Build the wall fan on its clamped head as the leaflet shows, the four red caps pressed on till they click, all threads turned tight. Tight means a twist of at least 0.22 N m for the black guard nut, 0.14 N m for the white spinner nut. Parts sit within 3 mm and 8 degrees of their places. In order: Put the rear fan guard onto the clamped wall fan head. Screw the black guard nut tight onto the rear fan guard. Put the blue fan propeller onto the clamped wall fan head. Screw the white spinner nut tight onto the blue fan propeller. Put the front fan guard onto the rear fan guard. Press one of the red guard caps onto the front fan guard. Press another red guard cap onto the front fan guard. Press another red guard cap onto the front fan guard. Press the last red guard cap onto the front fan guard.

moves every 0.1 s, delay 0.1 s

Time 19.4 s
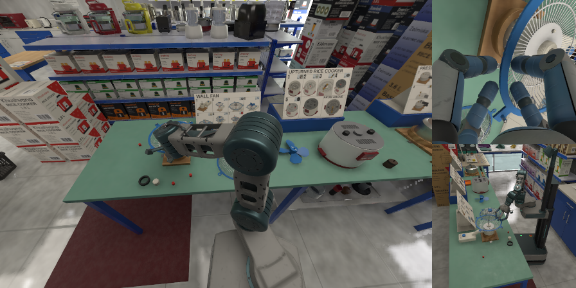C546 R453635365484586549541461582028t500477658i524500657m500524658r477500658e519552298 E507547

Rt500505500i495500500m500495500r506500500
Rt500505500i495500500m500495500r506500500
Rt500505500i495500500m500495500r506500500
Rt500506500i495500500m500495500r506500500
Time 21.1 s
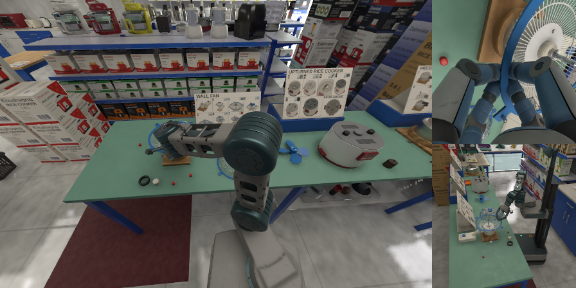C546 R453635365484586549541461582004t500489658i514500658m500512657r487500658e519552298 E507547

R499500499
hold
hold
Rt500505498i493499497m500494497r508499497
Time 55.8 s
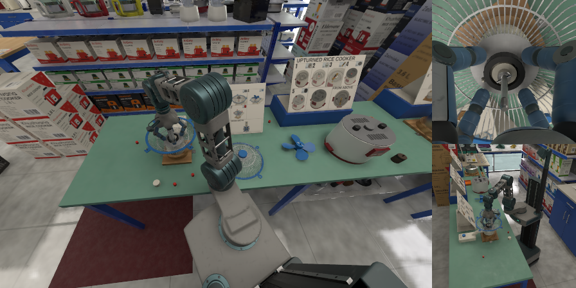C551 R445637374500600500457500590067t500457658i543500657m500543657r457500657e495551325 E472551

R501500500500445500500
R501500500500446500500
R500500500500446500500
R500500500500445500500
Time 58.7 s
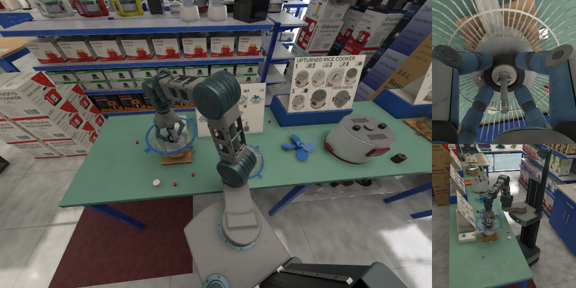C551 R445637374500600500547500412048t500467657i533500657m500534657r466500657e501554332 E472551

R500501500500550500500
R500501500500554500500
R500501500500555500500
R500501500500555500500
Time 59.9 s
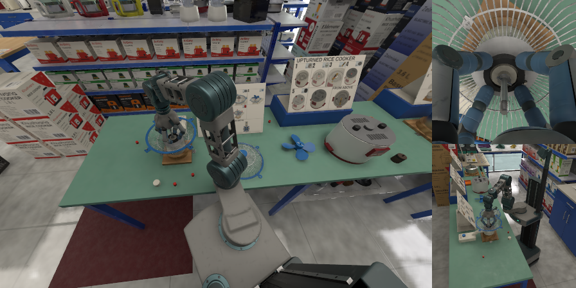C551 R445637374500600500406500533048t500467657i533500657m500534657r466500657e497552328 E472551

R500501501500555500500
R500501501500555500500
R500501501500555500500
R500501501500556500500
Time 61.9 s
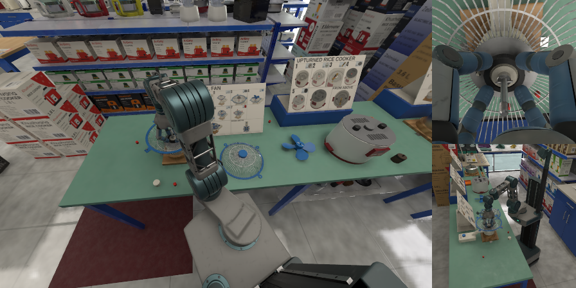C551 R445638374500600500571500430048t500467657i533500657m500534657r466500657e484551317 E472551

hold
R500500500t500506498i492500497m499491497r508500497
R501499500t500499500i499500500m500499500r499500500
R501498500t500498500i502500500m500502500r498500500
R500498500500498500500t500496500i504500500m500504500r496500500
R500499500500487500500t500491500i509500500m500509500r492500500
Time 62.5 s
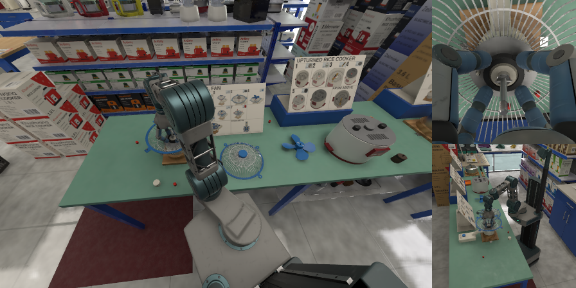C551 R445637374500600500572500431053t500464658i535500657m500536657r463500657e485551317 E472551

R500500500500473500500m500507500r494500500
R500501500500458500500t500495500i505500500r496500500
R500501500500447500500t500499500
R500501500500442500500
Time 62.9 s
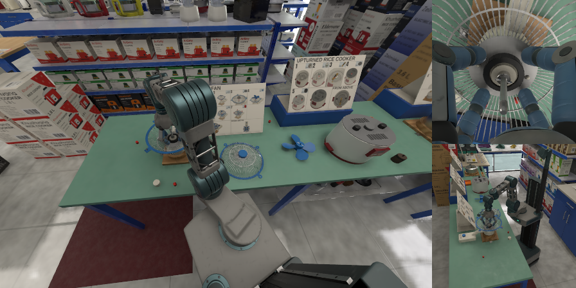C551 R445638374500600500598500481068t500457658i543500657m500543658r457500657e487551318 E472551

R500500500500442500500
R500500500500442500500
R500500500500442500500
R500501500500442500500e510501509
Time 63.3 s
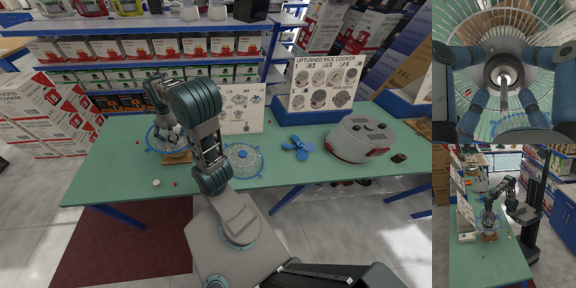C551 R445638374500600500585500553068t500457658i543500657m500543658r457500657e489551320 E472551

R500502500499443500500
R501502501499452500500
R500502500500465500500
R500501500500481500500
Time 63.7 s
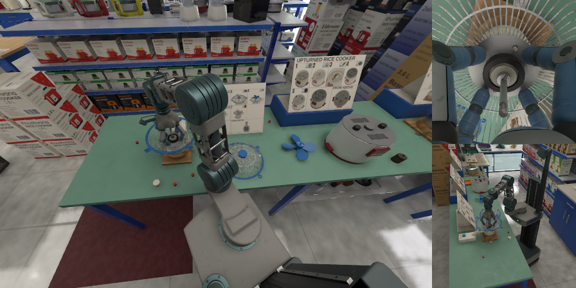C551 R445638374500600500520500598068t500457658i543500657m500543658r457500657e493551324 E472551

hold
hold
hold
R500500499500500500500t500507500i494500500m500494500r506500500
R500500500t500502500i498500500m500498500r502500500
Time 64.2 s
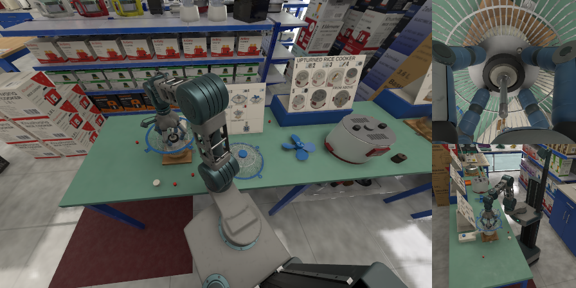C551 R445638374500600500514500599067t500457658i543500657m500543658r457500657e493551324 E472551

Rt500505498i492500498m500492498r507500498
Rt500506500i495500500m500495500r505500500
Rt500504500
Rt500500501i502500501m500497501r503500501
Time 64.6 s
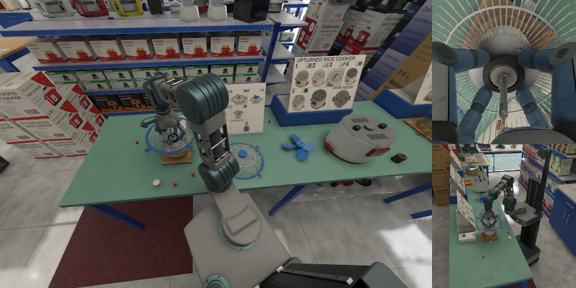C551 R445639374500600500514500599053t500464657i536500657m500536657r464500657e493551324 E472551

Rt500498500m500496500r504500500
Rt500503499i497500499m500498499r502500499
Rt500507498i490500497m500492497r508500497
Rt500511497i484500495m500486495r514500495
Rt500510497i484500495m500484495r516500495
Ri485500495
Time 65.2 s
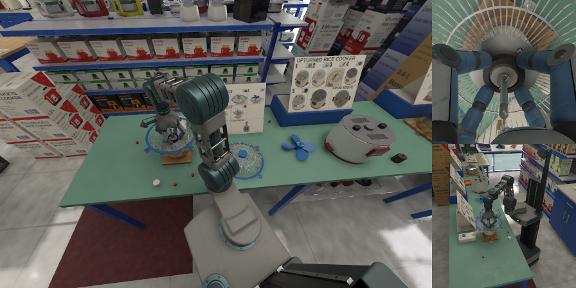C551 R445639374500600500514500599049t500466657i535500657m500534657r466500657e493551324 E472551

R500500500500501501500r514500495
R500500500500509501500m500485494
R500500500500519500500
R500500500500530500500
R500500500500537500500
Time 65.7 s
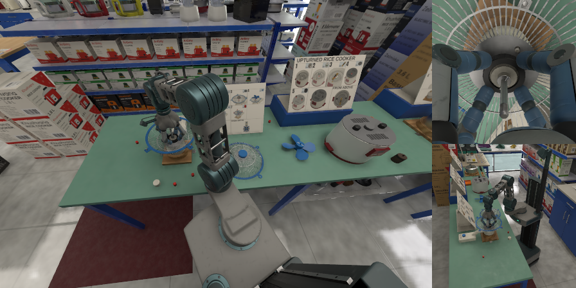C551 R445639374500600500533500594049t500466657i535500657m500534657r467500657e492551323 E472551

R500500500500537500500
R500500500500533500500
R500500500500528500500
R500500500500524500500
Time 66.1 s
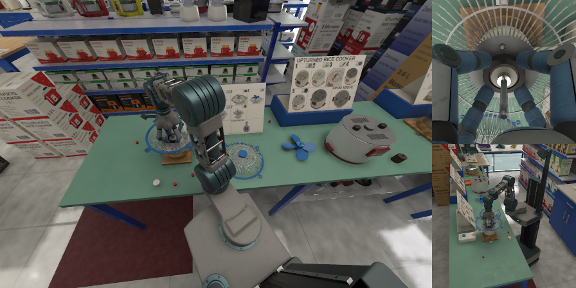C551 R445639374500600500575500566049t500466657i535500657m500534657r467500657e490551322 E472551

R500500501500520500500
R500500500501515500500
R500500500501510500500
Ri486501495m499486495r514501495
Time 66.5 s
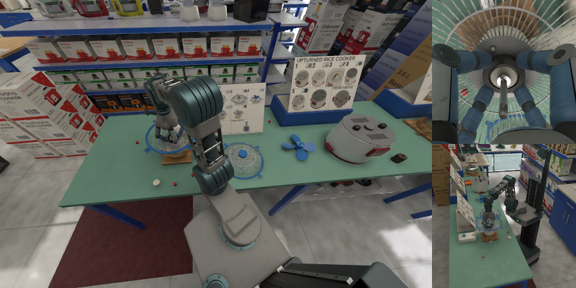C551 R445639374500600500588500548049t500466657i534500657m500534657r466500657e489551321 E472551

hold
hold
Rt500505499i493500498m500493498r507500498
Rt500499500i499500500m500499500r499500500
Rt500498500i502500500m500502500r498500500
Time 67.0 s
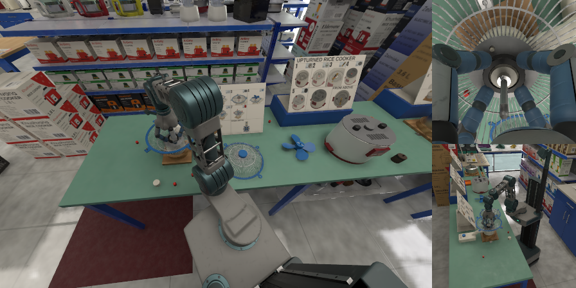C551 R445639374500600500589500545050t500465657i535500657m500534657r466500657e489551321 E472551

Rt500496500i504500500m500504500r496500500
Rt500494500i507500500m500508500r493500500
Rt500494500
hold
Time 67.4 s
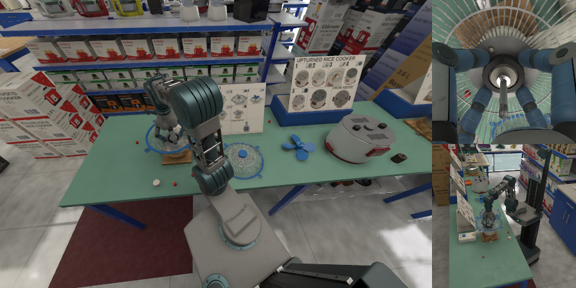C551 R445639374500600500590500544059t500461657i539500657m500539657r461500657e489551321 E472551

Rt500499500
hold
hold
R500495500t500495500i505500500m500505500r495500500
R500488500
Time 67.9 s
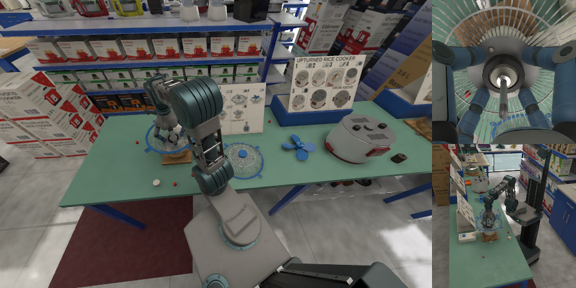C551 R445639374500600500590500543068t500457657i543500657m500543657r457500657e489551321 E472551

R500478500
R500470500i502500500r498500500
R503464500502499502500
R508461500505499504500
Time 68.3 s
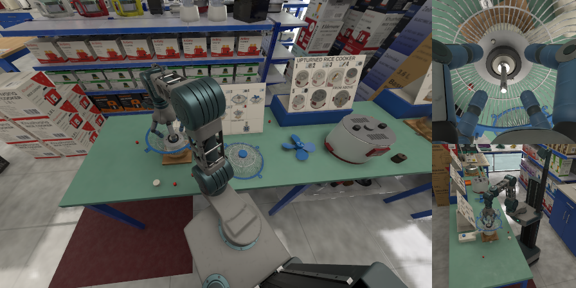C551 R445628374499600501590500544077t500452657i547500657m500548657r453500657e491550319 E472551

R518463500511498507500
R527468500516497510500
R540476500520496510500
R550483501522495509500e552518444
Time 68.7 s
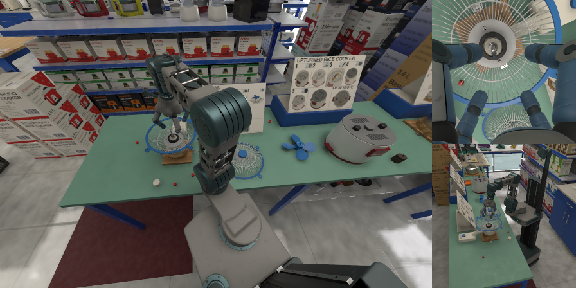C551 R454613374487597519588503547077t500452657i548500657m500548657r452500657e503550306 E472551

R557490502520495505500e545524448
R561495502516496500500e532526456
R561498503510496494500e519521469
R561501503505496490500e508514481
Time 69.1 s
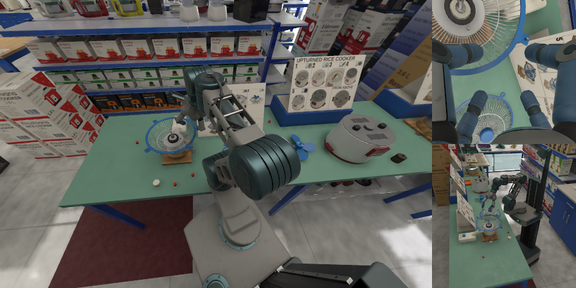C551 R478609376479588544585493553077t500452657i548500657m500548657r452500657e521559284 E472551

R562503504501496488500
R563504504498496487500
R563505504497495487500
R563506504497495488500
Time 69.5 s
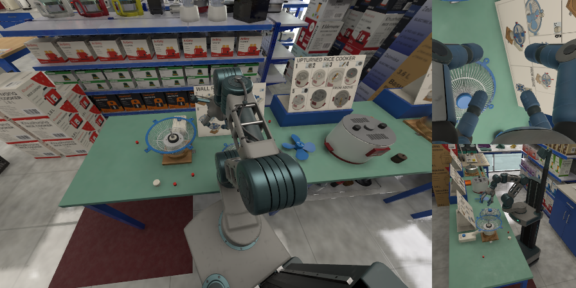C551 R505611377491589544578479559077t500452657i548500657m500548657r452500657e524563278 E472551

R563507504498496488500
R562508504500496488500
R561509503501495488500
R562510503502495488500
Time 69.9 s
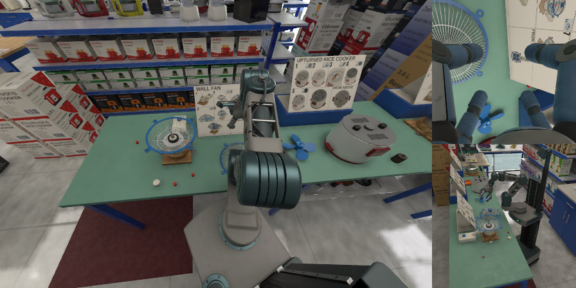C551 R532614379503590543569467565077t500452657i548500657m500548657r452500657e522562279 E472551

R562511504503496488500
R561511504504496487500
R561512503504496486500
R562513503503497486500
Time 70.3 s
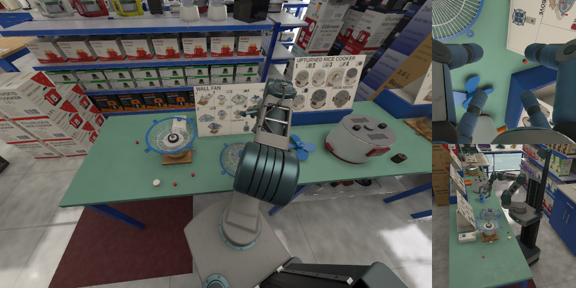C551 R559619380515587548557453568077t500452657i548500657m500548657r452500657e522561282 E472551

R562514504501497487500
R561515504498496489500
R561516504494496492500
R560517505490497495500
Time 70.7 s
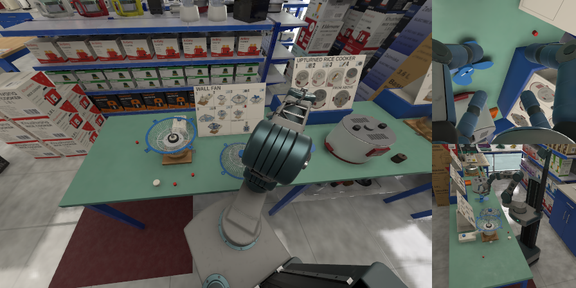C551 R588626382527584547543446573077t500452657i548500657m500548657r452500657e531554294 E472551

R559520506484496500500
R558523506480496506500
R554528506478496511500
R547533506478496513500
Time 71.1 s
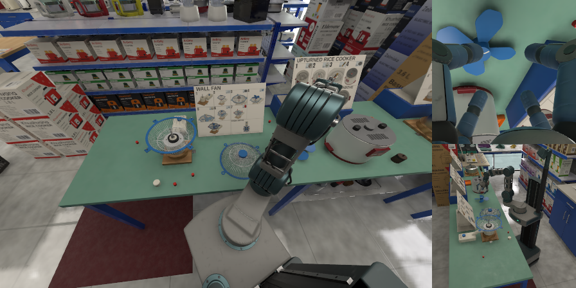C551 R610634383520594527540467585077t500452657i548500657m500548657r452500657e548550311 E472551

R534535505481497513500
R523533503485498511500
R513525501491498507500
R506518501496499503500
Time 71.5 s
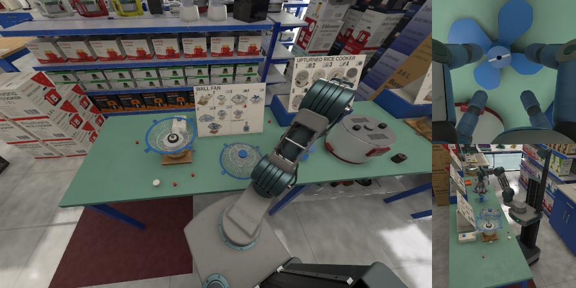C551 R623648384501600502539498592077t500452657i548500657m500548657r452500657e572559332 E472551

R502509501
hold
hold
hold
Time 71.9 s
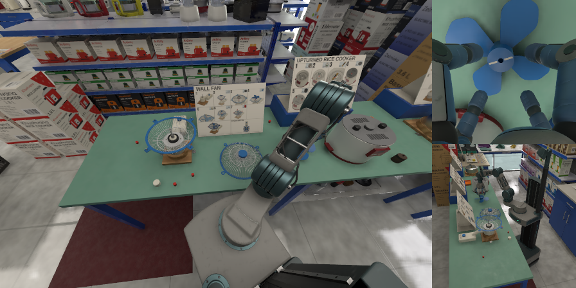C551 R624652384500600500539500592077t500452657i548500657m500548657r452500657e576562336 E472551

hold
R500505499500501500500t500505500i495500500m500495500r505500500
R499510497500502500500
R499516496500502500500t500505500i495500500m500495500r505500500
R500519496500502500500t500505500i495500500m500495500r505500500
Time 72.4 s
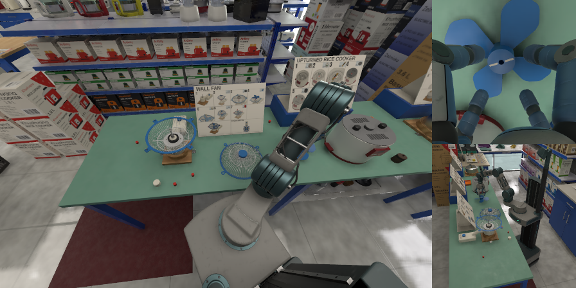C551 R624654383500600500540500592070t500456657i545500657m500545657r455500657e577562336 E472551

R500520497500502500500t500505500i495500500m500495500r505500500
R500519499t500505500i495500500m500495500r505500500
R499514499t500505500i495500500m500495500r505500500
R500508500t500505500i495500500m500495500r505500500
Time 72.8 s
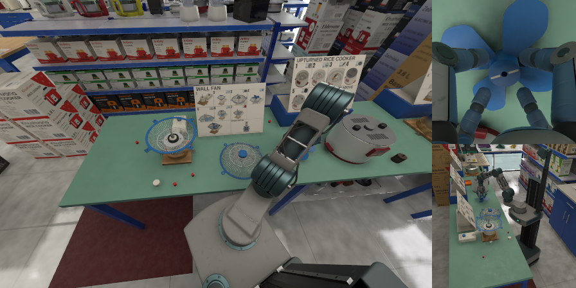C551 R624663382500600500542500591057t500463657i538500657m500538657r462500657e579564338 E472551

Rt500505500i495500500m500495500r505500500
Rt500505500i495500500m500495500r505500500
Rt500505500i495500500m500495500r505500500
Rt500505500i495500500m500495500r505500500
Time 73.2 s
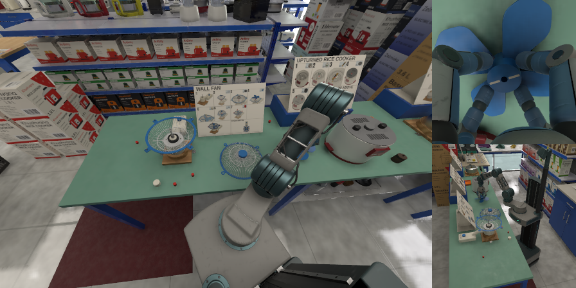C551 R624664382500600500542500591044t500469657i532500657m500532657r468500657e579564338 E472551

Rt500505500i495500500m500495500r505500500
Rt500502500i495500500m500495500r505500500
Rt500499500i501500500m500500499r502500500
Rt500506497i491500496m500491496r508500496
Rt500513494i482500492m500483492r516500492
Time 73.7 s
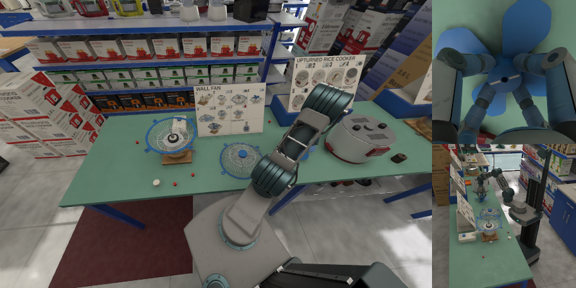C551 R624664382500600500542500591038t500472657i529500658m500529657r473500657e579564338 E472551

Rt500512495m500483493r515500493
hold
R499497500i484500493
R498492500
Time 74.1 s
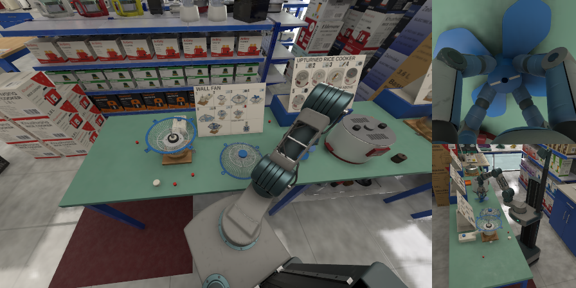C551 R624664382500600500542500591036t500473657i528500657m500528657r474500657e579564338 E472551

R494484499500499500500
R489476499500498500500
R478469499500496500500t500511496i483500493m500483493r515500494
R467465498500495500500t500513495i480500491m500481492r518500492
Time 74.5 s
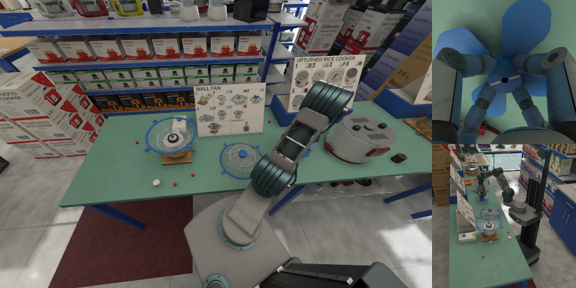C551 R620656382500600500541500591036t500473657i528500657m500528657r474500657e575561336 E472551

R457466498500494500500t500514494i478500490m500479490r520500491
R450469498500493500500t500515494i477500489m500478490r521500490
R445472498499492501500e465486478
R442475497499491501500
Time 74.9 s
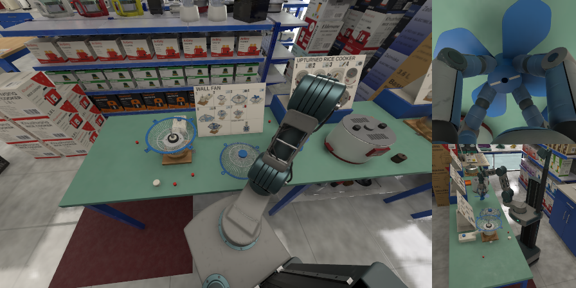C551 R601642381501600501532499595035t500474657i528500657m500528657r474500657e561554328 E472551

R442478496499491501500
R441480497499491501500
R440481498499491501500
R440481498499491501500
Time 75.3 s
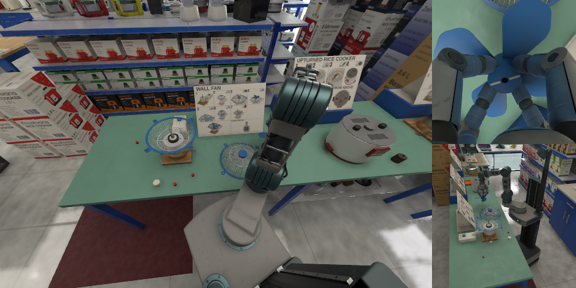C551 R577633380501600500519500598035t500474657i528500657m500528657r474500657e547550318 E472551

R440481497500490501500
R440481497500490501500
R440481497499490501500
R439482497499490500500
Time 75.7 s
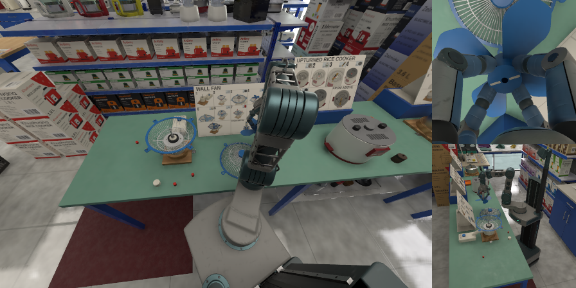C551 R551625379500600501505499600035t500474657i528500657m500528657r474500657e536550310 E472551

R439482498499489500500
R440482497499489501500
R440483497499490501500
R440483498500490501500
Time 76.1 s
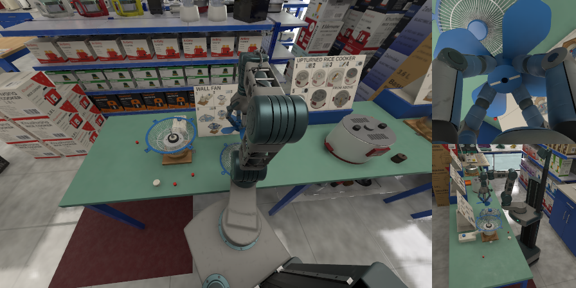C551 R526617377501600500490500599035t500474657i528500657m500528657r474500657e529551305 E472551

R439483498500490501500
R440484497500490500500e488498510
R440485497500490500500e486498513
R440485497500490501500
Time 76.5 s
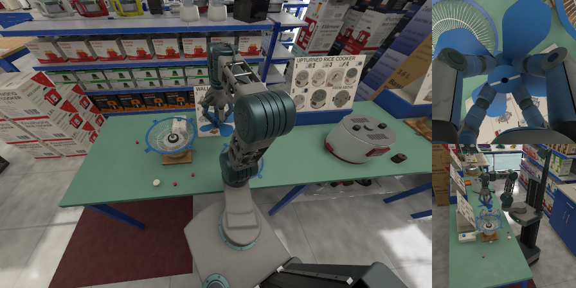C551 R500610376501600500475500597035t500474657i528500657m500528657r474500657e524551307 E472551

R440486498500491501500
R440487498500491500500
R439489498500491500500
R440492497500491500500
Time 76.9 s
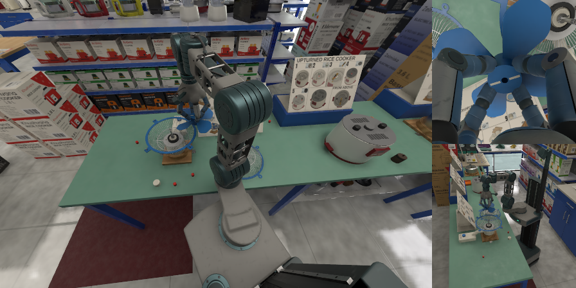C551 R471604375500600500461500592035t500474657i528500657m500528657r474500657e511550316 E472551

R444500497500491500500
R450509498501492500500
R461515499501494501500
R473517498501496501500
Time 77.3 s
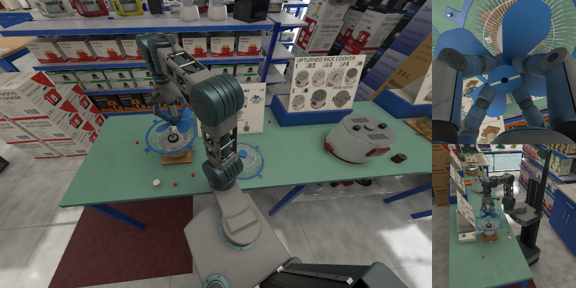C551 R451606374501600499452501587035t500474657i528500657m500528657r474500657e501550321 E472551

R486515499
R495511500500499500500
hold
R500501500
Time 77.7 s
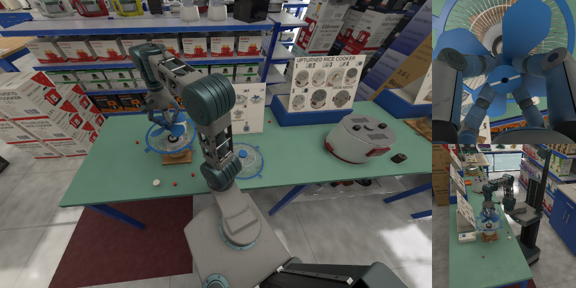C551 R446612373501600500449501586035t500474657i528500657m500528657r474500657e496551323 E472551

hold
hold
R500501500
R500502500500501501500
R500503500
